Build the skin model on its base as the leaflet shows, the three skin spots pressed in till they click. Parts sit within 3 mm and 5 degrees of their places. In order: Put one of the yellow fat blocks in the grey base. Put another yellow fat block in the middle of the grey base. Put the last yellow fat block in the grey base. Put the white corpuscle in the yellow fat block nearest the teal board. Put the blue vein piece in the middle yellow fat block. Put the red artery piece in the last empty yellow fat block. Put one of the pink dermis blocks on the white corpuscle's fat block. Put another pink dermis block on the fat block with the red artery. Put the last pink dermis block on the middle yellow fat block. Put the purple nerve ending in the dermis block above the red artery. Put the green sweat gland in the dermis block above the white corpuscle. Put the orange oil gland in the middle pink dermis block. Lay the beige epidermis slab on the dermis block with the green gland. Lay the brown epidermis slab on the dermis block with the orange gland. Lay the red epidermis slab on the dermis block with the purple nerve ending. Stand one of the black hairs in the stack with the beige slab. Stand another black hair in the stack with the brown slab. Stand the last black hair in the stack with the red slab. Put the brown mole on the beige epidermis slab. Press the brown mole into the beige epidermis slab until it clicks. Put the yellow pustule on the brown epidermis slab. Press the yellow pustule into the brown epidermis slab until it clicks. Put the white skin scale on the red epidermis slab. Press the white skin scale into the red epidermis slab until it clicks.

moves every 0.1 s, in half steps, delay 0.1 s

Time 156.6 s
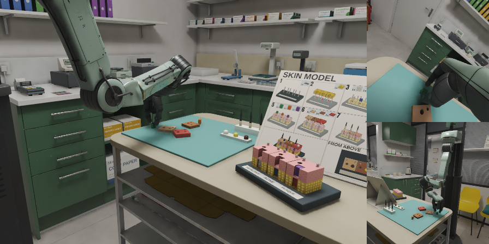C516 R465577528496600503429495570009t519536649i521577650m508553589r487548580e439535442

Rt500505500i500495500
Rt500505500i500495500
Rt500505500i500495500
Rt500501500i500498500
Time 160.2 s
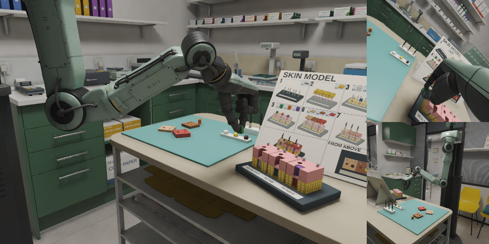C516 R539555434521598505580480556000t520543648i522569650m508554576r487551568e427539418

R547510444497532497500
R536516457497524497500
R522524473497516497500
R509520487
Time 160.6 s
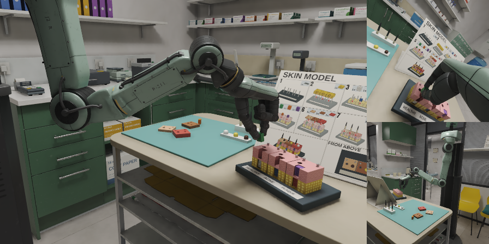C516 R548557422523597500590479539000t520543648i522569650m508554576r487551568e430539417

R501508498499502498500
Rt503512497r500501500
hold
hold
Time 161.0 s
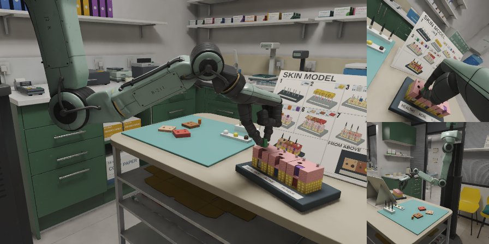C516 R548559421524597499590478537000t520544648i522569650m508554576r487551568e429539417

R499504498500500494500
R497510497504498484500
R495510497504496484500
R496508499
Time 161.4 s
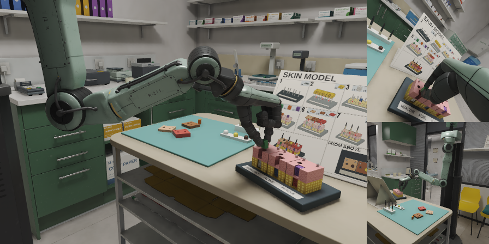C516 R548561421530595501588471537000t521544649i522569650m508554576r487552568e424539418

R499506502502500499500
R499506504505500503500
R498504501510498506500
R501504496517498508500
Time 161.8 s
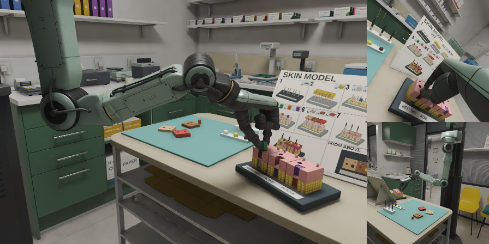C516 R548561422531595504588470537000t521544649i522569650m508554576r487552568e424539418

R500504494515498509500
R498502494506500509500
R501502498499500511500
R505502503491500515500
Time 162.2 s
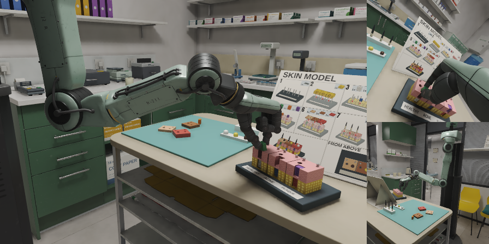C516 R547562421525596512589472536000t521544649i522569650m508554576r487552568e428539417

R509504504489500520500
R512508505489500522500
R511510503492500517500
R507510502
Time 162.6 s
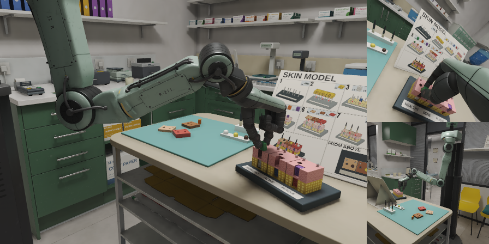C516 R549562421512599505592487537000t521544649i522569650m508554576r487552568e437538416

hold
hold
Rt501508497i501492497
Rt500502499i500497499
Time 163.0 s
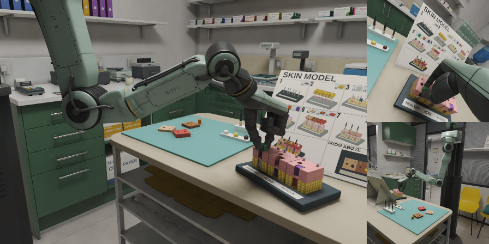C516 R549563421510599504592489537000t521544649i522570650m508554576r487552568e437538416

Rt500499500i500501500
hold
Rt500499500i500501500
Ri500501500
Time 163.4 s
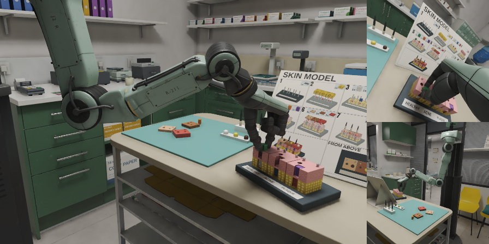C516 R549563421510599504592489537002t521542649i522571650m508554576r487552568e437538416

Rt500497500i499503500
Rt500493500i499507500m500500502r500498504
Rt500491500i499508500m500498508r500499506
R500500500t499493500i499506500m500499505r500499506
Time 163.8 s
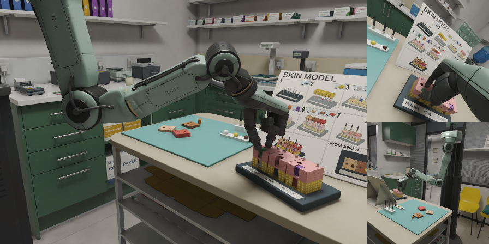C516 R549563421510599504592489537008t521537649i521576650m508554577r487550570e437538416

Rm500499508r500499507
Rm500500506r500499506
Rm500500506r500499505
hold
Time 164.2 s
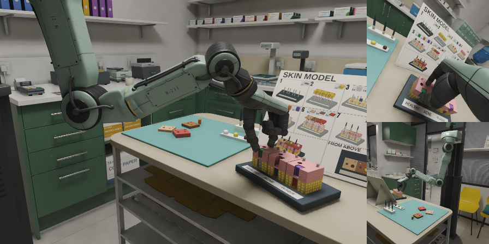C516 R549563421510599504592489537015t520532649i520580650m508552586r487549578e437538416

R501496502m500500502r500499501
R500480506
R494466518500504500500
R484468550501510502500
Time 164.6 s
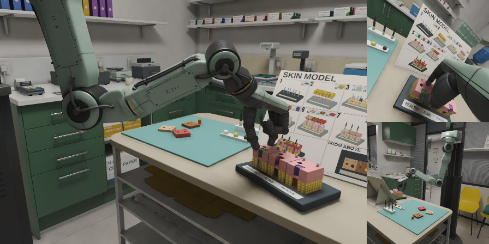C516 R549560422510599504592489537015t520532649i520580650m508552589r487548580e438538416

R476478583501514502500
R473488600498516501500
R471496603498516501500
R471500603501516502500
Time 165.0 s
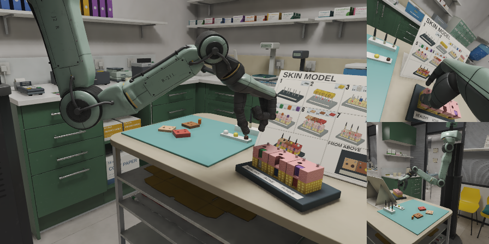C516 R544556441510600502596490526015t520532649i520580650m508552589r487548580e432539420

R471502601501516502500
R473504600501516502500
R471506603502516501500
R471508603502516501500
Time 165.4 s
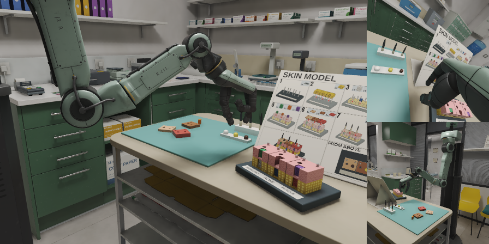C516 R538557460509600500598491515015t520532649i520580650m508552589r487548580e431539423

R473508600501516502500
R473508600501516502500
R473510602501516502500
R473512602501516502500
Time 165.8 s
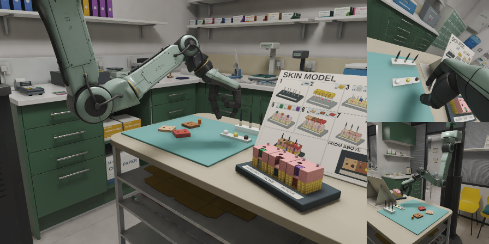C516 R531559486508600500600492500015t520532649i520580650m508552589r487548580e436537433

R471514601501516502500
R471514601502516501500
R473514600502516501500
R473516600501516502500
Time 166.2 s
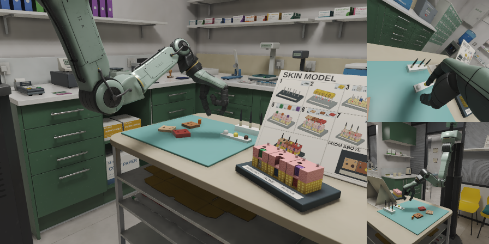C516 R525562509507600499599493487015t520532649i520580650m508552589r487548580e440533446

R472518598501516504500
R472522598501516504500
R474524596501516502500
R477526585502514499500
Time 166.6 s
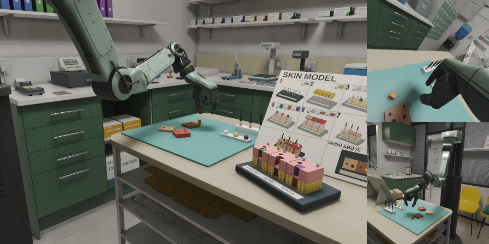C516 R519566528505600498597494476015t520532649i520580650m508552589r487548580e443528459

R480528572502512501500
R487530545
R495526522502502501500
R498516507
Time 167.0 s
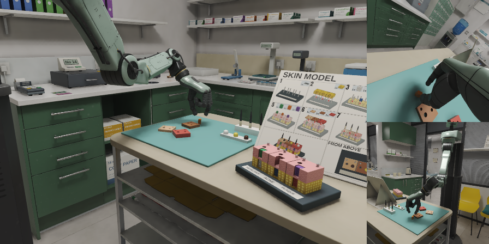C516 R515573544505600498594495467015t520532649i520580650m508552589r487548580e446519474

hold
R499500498500500500500
hold
R500502500t500503500i500497500
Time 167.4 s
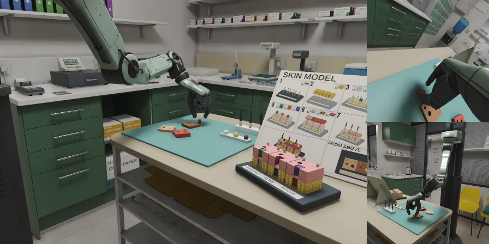C516 R515574545504600498594495466015t520532649i520580650m508552589r487548580e446519474

R500510500500502500500t500506500i501494500
R499520498500506500500
R500518500t500505500i501494500
R500514500t500505500i501494500
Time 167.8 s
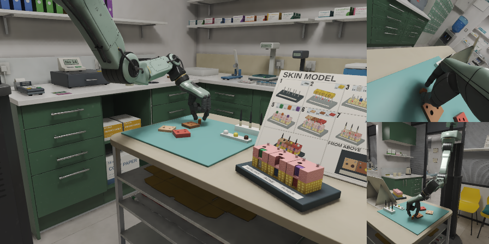C516 R515578544504600498593495464006t520538649i521574650m508552589r487548580e446519475

Ri500494500
Rt499505500i500494500
Rt499505500i500494500
Rt500504499i501496499
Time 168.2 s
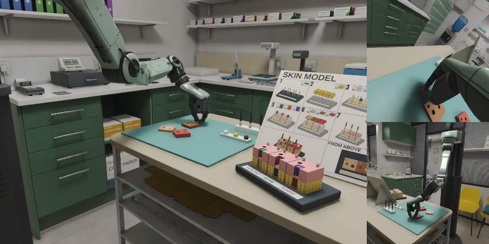C516 R515578544504600498593495464000t519541649i521569651m508552589r487548580e446519475

Rt501508497i501491496m500500497r500501497
Rt502513495i502487494m500500496r500500496
hold
R499496498t502514496i502487496m500500496r500500497
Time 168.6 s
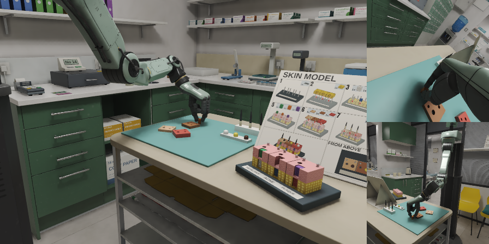C516 R515579544504600498593495464000t519542648i522568650m508552586r487548576e446519474

R502480491500498500500m500500496r500500497
R507466480499496498500m500500496r500500497
R514464453499492498500m500500496r500500497
R522466426498490499500m500500496r500501497
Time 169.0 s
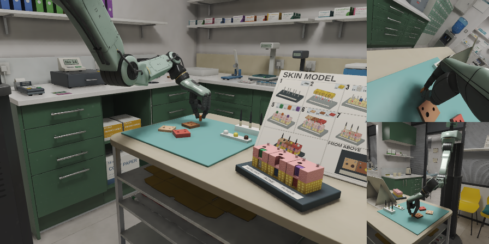C516 R516573539505600498594494467000t520542649i522568650m508552581r487548573e445523469

R527470408497488497500
R530474401495484497500m500501497r500501497
R529476399495484497500
R529478399497486497500
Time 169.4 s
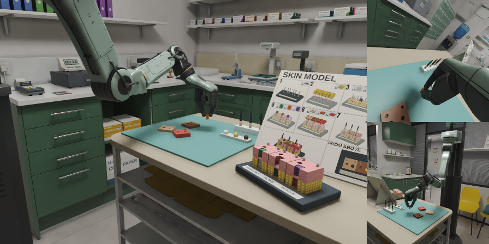C516 R522567521507600497597492477000t520542649i522568650m508553577r487550570e443529456

R529482399497486497500m500501499r500501498
R531482399495484497500
R531482397495484495500
R529484399497486495500
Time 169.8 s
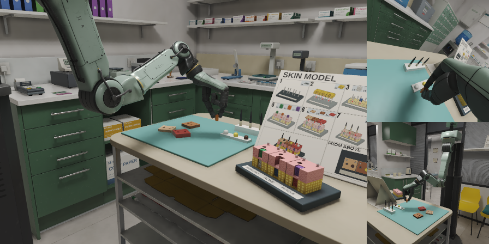C516 R529562495510599495599489490000t520542649i522568650m508554576r487551567e437536437

R529486399497486497500
R529486399497484497500
R529486399497484495500
R531488399498486494500
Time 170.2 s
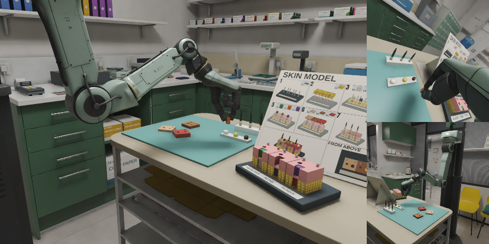C516 R535559475513599495599487501000t520542649i522568650m508554576r487551567e433538429

R529488399498486494500
R529490397497484495500
R529490399497484495500
R529492399497486497500
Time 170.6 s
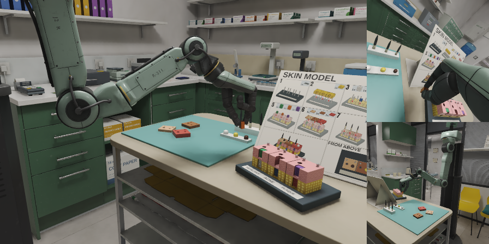C516 R543556450518598496597483515000t520542649i522568650m508554576r487551567e428539421

R531492399497486497500
R531494397498486494500
R529498397498486494500
R529500399497484497500
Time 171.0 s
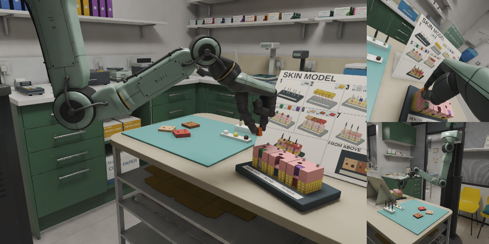C516 R550555427521598497594480527000t520542649i522568650m508554576r487551567e431539418

R529504405497486497500
R524512417497490497500
R516520444497492497500
R509522471
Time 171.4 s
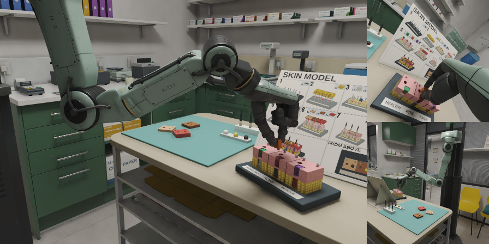C516 R555557410523597498591479535000t520542649i522568650m508554576r487551567e437538415

R503514489
hold
R498502501500500500500
hold
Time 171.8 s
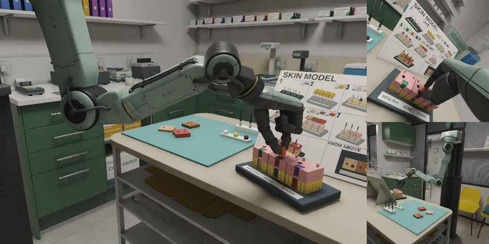C516 R555559408524597498591478536000t520542649i522568650m508554576r487551567e437538414

hold
R501504502503500495500
R499508502506498490500
R498508501
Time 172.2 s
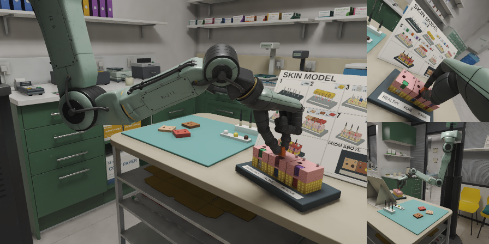C516 R555560408528596500589474536000t520542649i522568650m508554576r487551567e435538414

R498506501501500498500
R499504502502500499500
R499502502507500502500
R499502498514498507500
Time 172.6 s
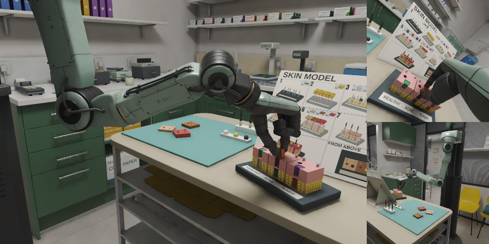C516 R555561408528596503589473536000t519542649i522568650m508554576r487551567e435538414

R500502494517498510500
R500502492511498510500
R499502496502500508500
R502502499495500512500
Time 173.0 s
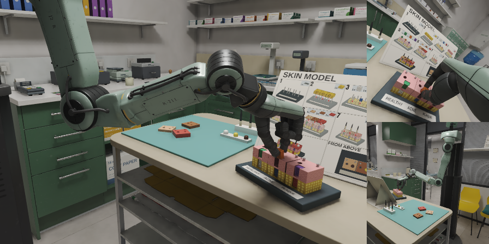C516 R555562408522597511590475535000t520542649i522568650m508554576r487551567e438538412

R505502503490500517500
R509502504489500520500
R512504505491500519500
R509504502495500512500
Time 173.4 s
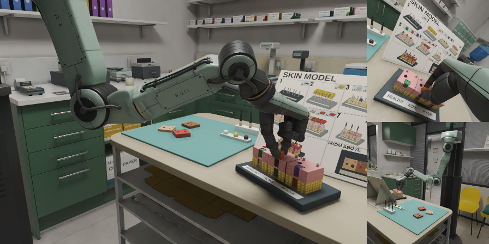C516 R556563408508600504593491536000t520543649i522568651m508554576r487551567e446536411

R502504501
hold
hold
hold
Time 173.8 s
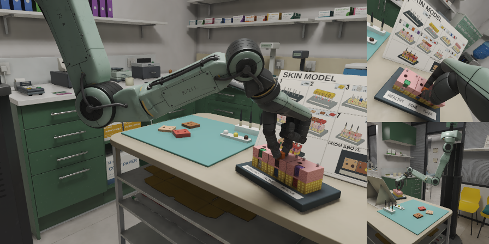C516 R556563408506600503593493536000t520543649i522568651m508554576r487551567e448535411

hold
Rt501506498i501493498
Rt500501500i500500501
Rt500499500i500501500
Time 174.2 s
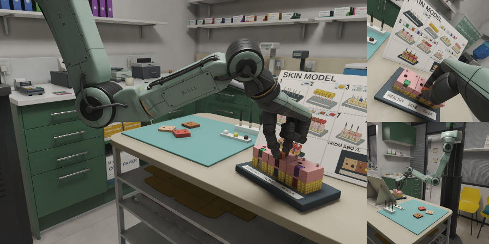C516 R556563408506600503593493536001t520542649i521569651m508554576r487551567e447535411

hold
Rt500499500i500501499
hold
Rt500495500i499505500m500500501r500500501
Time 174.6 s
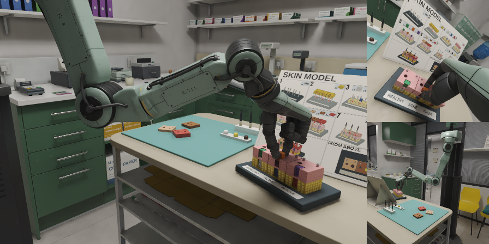C516 R556563408506600503593493536003t519540649i521570651m508554576r487551567e447535411

Rt500492499i498510499m500501504r500498506
Rt500494500i499508500m500498508r500499507
Rt500498500i499504500m500496507r500500508
Rm499498507r500499507
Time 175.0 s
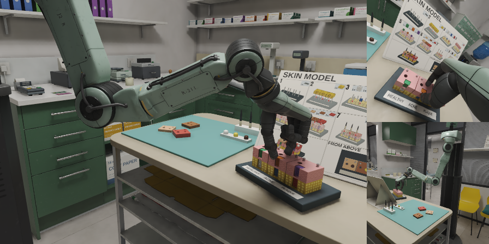C516 R556563408506600503593493536013t519534649i520579650m509552583r487549574e447535411

Ri500499500m499500506
R500488500r500499503
R500466500
R500456500
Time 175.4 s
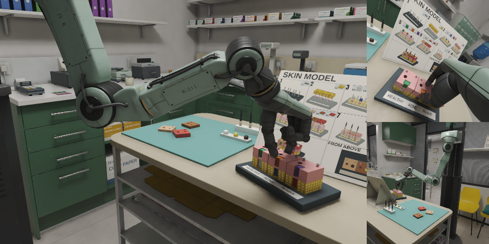C516 R556560408507600503593493536012t519535649i520579651m508552589r487548579e448535411

R500460500m500500501
R500482500
R500514500
R500526500
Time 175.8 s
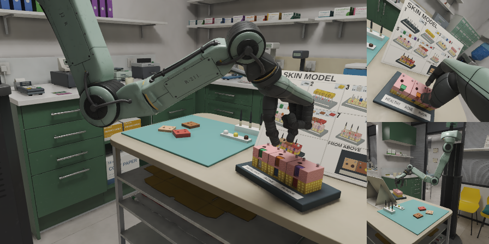C516 R556555408507600503593493536012t519535649i520578651m508552589r487548579e450535411

R500514500
hold
hold
R500500500t500499500i500502500m500500501
Rt500489502i500513502m500501511
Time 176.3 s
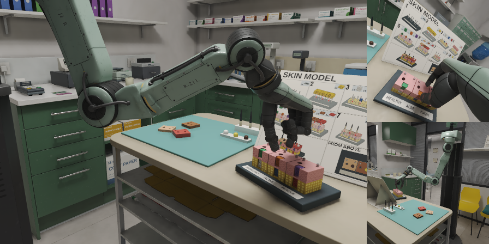C516 R556558408506600503593493536012t519535649i520579651m508552590r487548579e449535411

Rt500472502i504530502m498517540
Rt500463500i508540499m497544555
Rt500465497i506534496m499567546
Rt500476497i507519497m502550523
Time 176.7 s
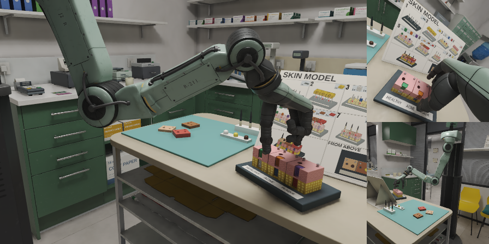C516 R556558408506600503593493536072t519505651i526613652m505578639r487548579e449535411

Rm503531503
Rm502514499
hold
hold
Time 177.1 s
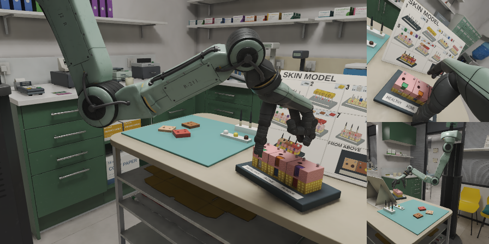C516 R556558408506600503593493536115t519487647i530624650m508623649r487548579e449535411

R499498502t500502501i501500500m500499500
R491490513500498500500t500509501i500497500m500494500
R482482525500494500500t500512501i500493500m500491500
R466484550500488500500t500513501i500492500m500489501
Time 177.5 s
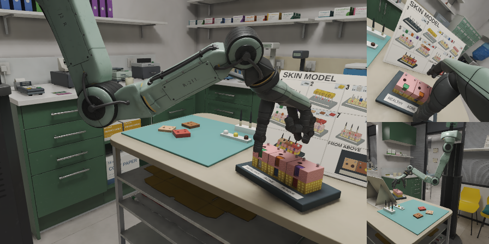C516 R554556411506600503592493538105t519495649i531619651m508620649r487548579e448535412

R453490572498484501500t500511500i500493499m500489501
R445496581499482502500t500511500i500493499m500489500
R442500584501480502500t500505500i500491500m500489500
R443504583501480502500t500505500i500491500m500496500
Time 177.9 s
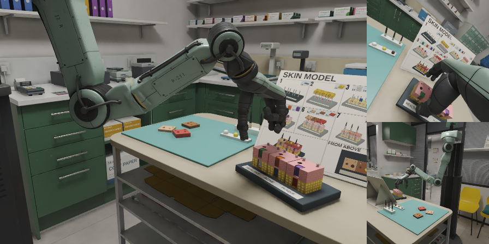C516 R543555428506600503586494550081t519508649i530608650m508606650r487548579e439538416

R443506583501482502500i500496500m500496500
R443508583501482502500i500497500
R443510583501480502500t500503500i500501500m500497500
R443510583501480502500t501500500i500500499m500499500
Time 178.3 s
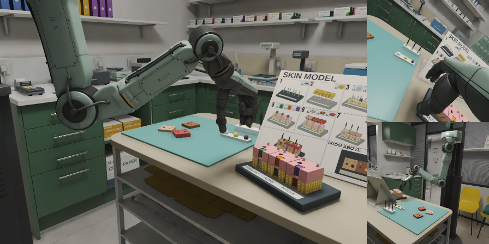C516 R532556445505600503579495560074t519510649i530603650m508603650r487548579e432539419

R444512585501480502500t500501500i500500499m500499500
R444514585501482502500t500499500i500498500m500501500
R443512583501482502500
R443514583502480501500
